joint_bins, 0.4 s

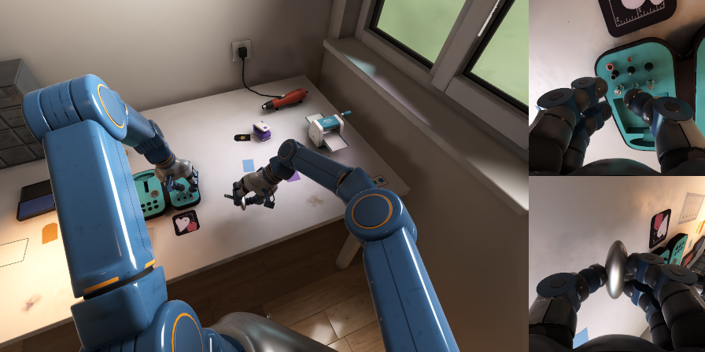R joints -14 95 35 44 -17 59 -91, 467 272 67, -35 56 -75, -40 64 66, 15, tips 0 -20 115, 16 18 117, -15 17 117. L joints 35 44 -10 88 8 38 -110, 440 465 67, 13 -19 -97, -47 85 -23, 13, tips 0 19 116, 15 -18 117, -15 -16 117. Torso joints 173. Camera 51 30 753, 59 25 -77, 39 -92 0

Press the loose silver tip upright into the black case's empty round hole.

128 128 128 128 128 128 128 1 128 128 128 128 128 128 128 128 128 127 128 128 129 128 127 129 29 128 128 128 128 128 128 128 128 128 128
